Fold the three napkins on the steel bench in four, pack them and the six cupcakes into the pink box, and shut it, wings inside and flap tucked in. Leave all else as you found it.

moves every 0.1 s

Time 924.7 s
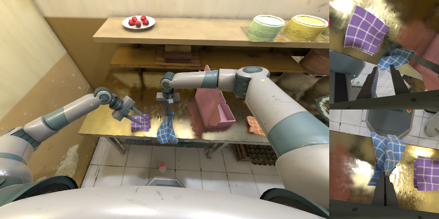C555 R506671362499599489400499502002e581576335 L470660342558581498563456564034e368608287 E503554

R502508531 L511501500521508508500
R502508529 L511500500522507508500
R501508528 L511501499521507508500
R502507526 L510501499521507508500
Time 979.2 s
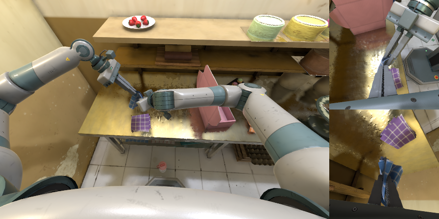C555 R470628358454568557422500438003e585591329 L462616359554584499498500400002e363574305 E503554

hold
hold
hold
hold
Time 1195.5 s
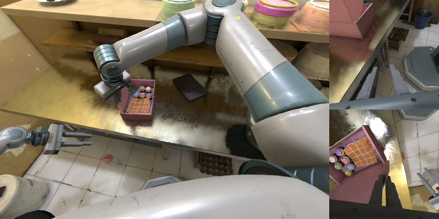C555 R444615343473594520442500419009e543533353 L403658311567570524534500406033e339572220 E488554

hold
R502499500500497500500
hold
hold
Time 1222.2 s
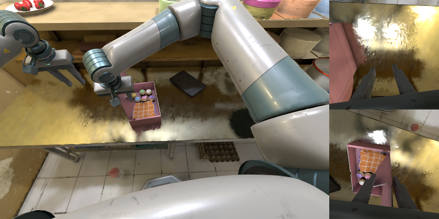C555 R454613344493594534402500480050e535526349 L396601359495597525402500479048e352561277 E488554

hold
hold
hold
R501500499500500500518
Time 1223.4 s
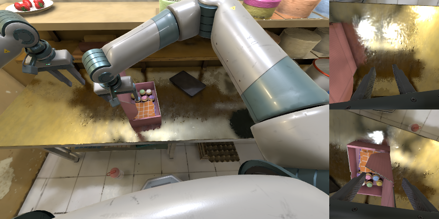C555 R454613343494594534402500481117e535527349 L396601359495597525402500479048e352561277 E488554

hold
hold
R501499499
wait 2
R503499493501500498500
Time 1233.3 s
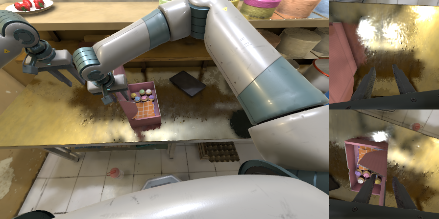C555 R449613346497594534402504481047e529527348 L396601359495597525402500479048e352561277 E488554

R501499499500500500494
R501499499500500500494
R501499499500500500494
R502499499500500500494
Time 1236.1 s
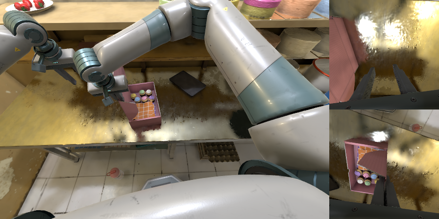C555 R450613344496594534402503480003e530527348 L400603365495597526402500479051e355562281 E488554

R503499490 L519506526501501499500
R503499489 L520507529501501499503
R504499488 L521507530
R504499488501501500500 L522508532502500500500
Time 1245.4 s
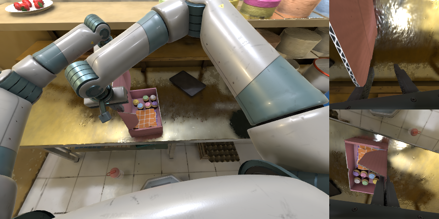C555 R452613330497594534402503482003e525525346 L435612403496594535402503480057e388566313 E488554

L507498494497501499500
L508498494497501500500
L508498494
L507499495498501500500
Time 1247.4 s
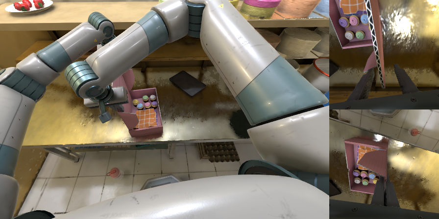C555 R452613330497594534402503481003e525525346 L440612399498596528402503480057e390565315 E488554

L506499490496500499500
L507499488495500499500
L508499487495500499500
L508498486496501499500e505505502
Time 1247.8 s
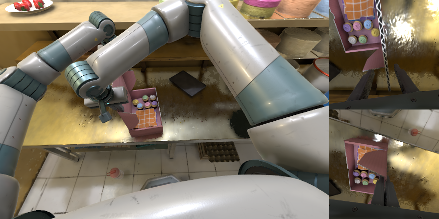C555 R452613330497594534402503481003e525525346 L442612395499597523402504480057e391565315 E488554

L507498486496501499500e504503502
L506498486495501499496e504502502
L506499486495500499500e503499502
L505499485495500499497e502501501
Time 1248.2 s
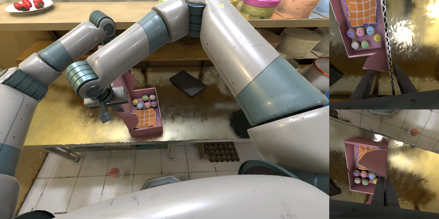C555 R452613330496594534402503481003e525525346 L444612391500598518402504480051e392566315 E488554

L505499487496500499500
L504499489497501500500
L503499493498501500500
hold
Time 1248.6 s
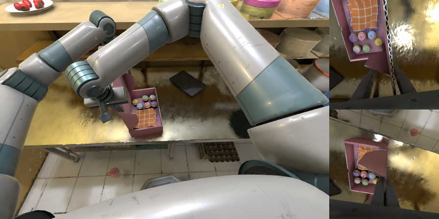C555 R452613330496594534402503481003e525525346 L445612388500599515402503480050e391566315 E488554

hold
L501499498
hold
hold
hold
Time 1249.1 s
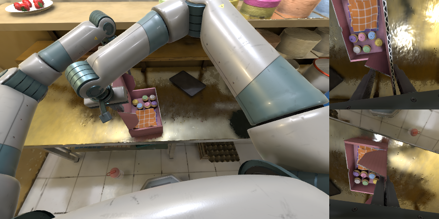C555 R452613330496594534402503481003e525525346 L445612388501599515402503481050e391566315 E488554

L502499496499500500494
L502499492498500500487
L502499489497500500500
L503499487497500499493
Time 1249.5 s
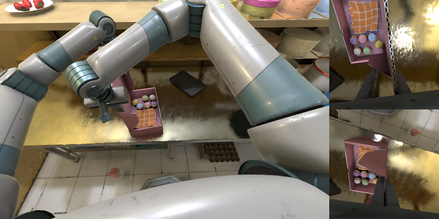C555 R452613330496594534402503480003e525525346 L445612386501599513402503480034e391566315 E488554

L502499488497500499500
L502499488498500499494e497497499
L501499489498500500500e497496499
L501499489498500500492
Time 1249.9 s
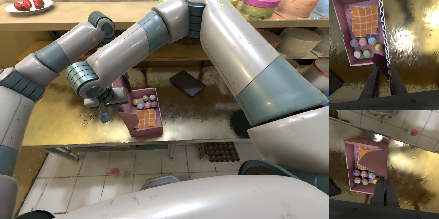C555 R452613330497594534402503481003e525525346 L445612383501599511402503480022e390565314 E488554

L500499491
L500499492499500499495
L499499494
L499499494500500500494
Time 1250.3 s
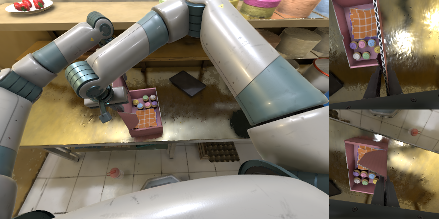C555 R452613330497594534402503481003e525525346 L444612381501600510402503480013e388565313 E488554

L499499495500500500496
R500499500500499500500 L500499495
hold
hold
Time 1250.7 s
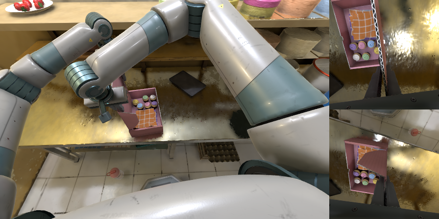C555 R452613330497594534402504481003e525525346 L444612380502600510402504480013e387565313 E488554

hold
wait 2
L503499499500500500512
L506498499500500500524
L508498499
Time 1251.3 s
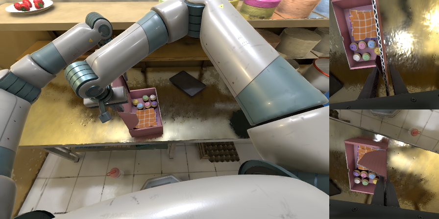C555 R452613330497594534402504481003e525525346 L444612380502600510402504480038e387566313 E488554

L509498499500500500511
L509499500
L509499500500500500512
L509499500
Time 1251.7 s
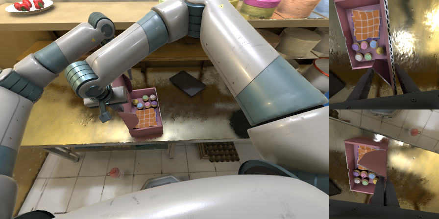C555 R452613330497594534402504481003e525525346 L447612380502600510402504480061e389565314 E488554

L509499500500500500512e505493504
L509499500e505493504
L509498500500500501512e506494504
L509498499
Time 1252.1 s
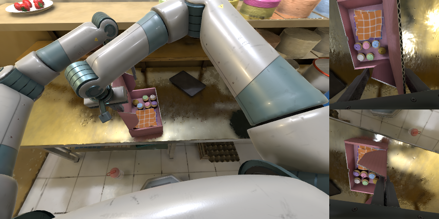C555 R452613330497594534402504481003e525525346 L450612380502600509402504480085e390564315 E488554

L508498500
L506499499
hold
L502499499
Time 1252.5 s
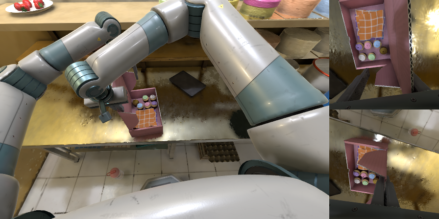C555 R452614330497594534402504481003e525525346 L452612380501600509402503480085e392563316 E488554

hold
hold
R501499500 L500491498
R501499501 L498481496e497486500
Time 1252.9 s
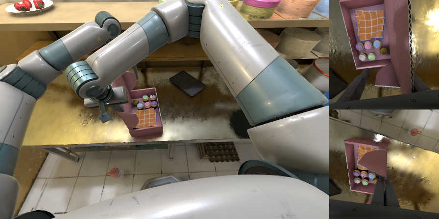C555 R452614330497594534402504481003e525525346 L452611380501600509402503480085e392563316 E488554

R501499502 L497470494501500500500e493474499
R501499502 L496463492e490467497
R501499503 L496457490502501500500e489460497
R500499503e502502501 L495454490e491460495
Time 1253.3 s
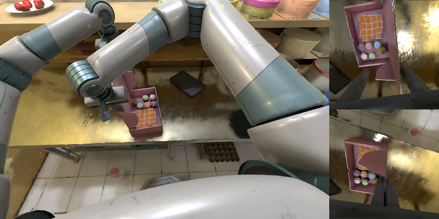C555 R452614331496594534402503481003e526525346 L450599378501599511402503481085e389553315 E488554

R500499504 L494454489502500500500
R500499504 L494456489e493464494
R500499505 L492461488501500501500e492465492
R501499505 L491467489501500501496e491471491
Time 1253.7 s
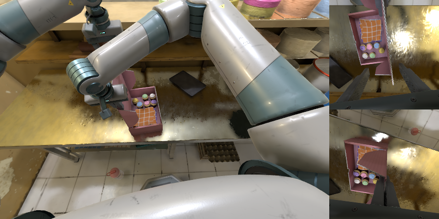C555 R451613333497594534402503481003e526525346 L447584374501599513402503481084e385540312 E488554

R501499505 L490477488502500500500e488483490
R501499505 L486486488502500499490
R500499506 L478494487502500497500
R499499505 L470498486502500495490
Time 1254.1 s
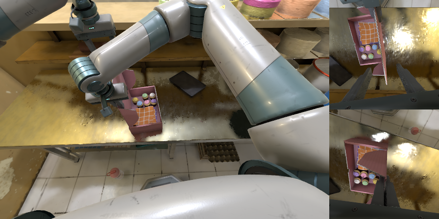C555 R451614335496594534402503480003e527525347 L441580371502599515402505481061e379536308 E488554

R499499505 L461501485503499493500
R500499504 L455501484503499490490
R500499504 L454503483503500488500
R500499504 L456503484503500487490
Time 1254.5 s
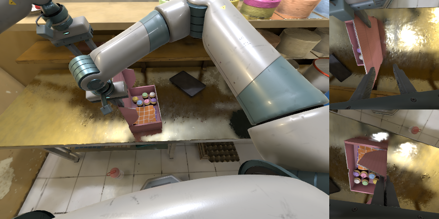C555 R451614337497594534402503481003e527526347 L427581365514597519403518481041e365541295 E488554

R500499504 L465504487504500488500
R501499504 L475504490504500488495
R501499503 L487508492504500489500
R502499503 L497512494503499489496
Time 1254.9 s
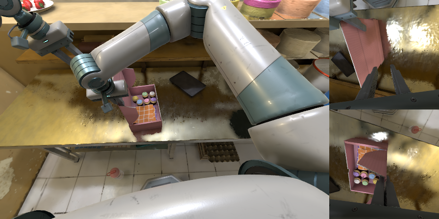C555 R451614338496594534402503480003e528526347 L418583362527593524407532482032e354548282 E488554

R501499502 L505520495503499489500
L510528496503499488495
L513536497504499488500
L515543498505499487496
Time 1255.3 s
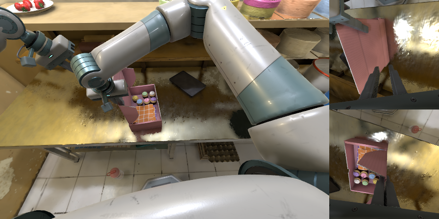C555 R451614339496594534402503481003e528526347 L421593361539588528413545482023e350556275 E488554

L517549498505499487500
L519554497504499487495e494535479
L521556497504499488500
L521558498504499488496
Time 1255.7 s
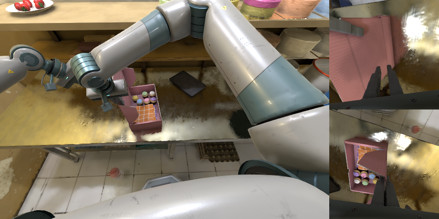C555 R451613339497594534402503481003e528526347 L427612361551579532420558484014e348567268 E488554

L522558498504499488500
L521558499504499488496
L520555498504498489500
L519551499504498490500
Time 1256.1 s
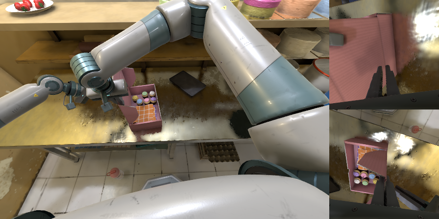C555 R451613339497594534402503481003e528526347 L434631361561570537429569486009e349580263 E488554

L517546499503498492500
L515540499503499493491
L512532499502499495500
L509524499502500496500
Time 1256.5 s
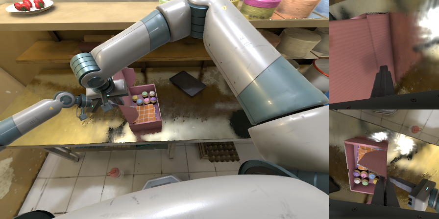C555 R451613339496594534402503480003e528526347 L438645361566564539436575487000e352590260 E488554

L506513499
L503506499501500499500
hold
hold
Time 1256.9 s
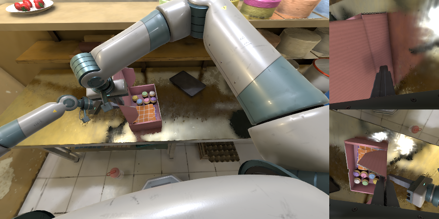C555 R451613339496594534402503480003e528526347 L439648361567562540437577488000e353593260 E488554

hold
R501499499501500500510 L503499499
R501499499501500500513 L504500500
L506501500
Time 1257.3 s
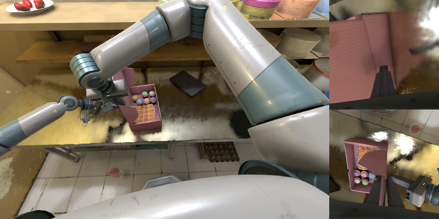C555 R450614339497594535402504480016e528526347 L439648361567562540437576488000e353593260 E488554

R502498500500500500500 L507502500
R501494500 L508502500e503500506
R501488502 L508502500
R500479503 L508501501
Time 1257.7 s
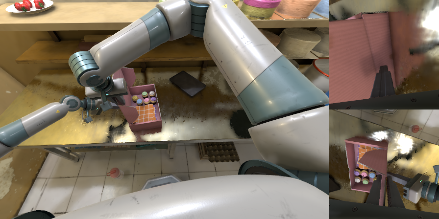C555 R450612339497594534402504480016e528525347 L441649361567562540437576488000e354594261 E488554

R500471505 L508502501
R499466506 L508501501
R498465508 L507501500
R498471510 L506501500
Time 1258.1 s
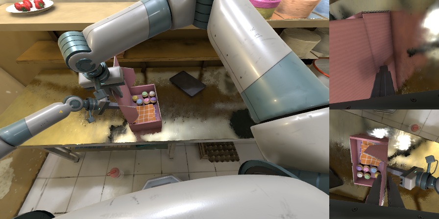C555 R449601342497594534402504480016e530520346 L444650362567562540437576488000e355594263 E488554

R498478511
R498487514
R498494517
R497498522e501503501
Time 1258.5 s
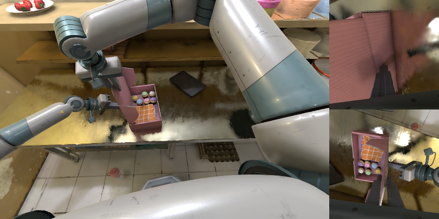C555 R448597347497594534402504481016e531518346 L444650362567562540437576488000e355595263 E488554

R496500526e501504501
R496500528
R496500527
R497500523
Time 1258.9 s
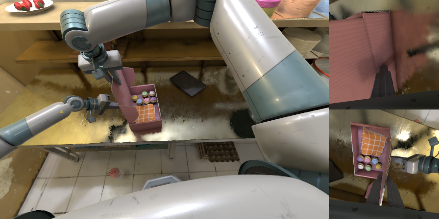C555 R446597356497594534402504480016e532518346 L444650362567562540437576488000e355594263 E488554

R498499518
R499499510
hold
R501499500
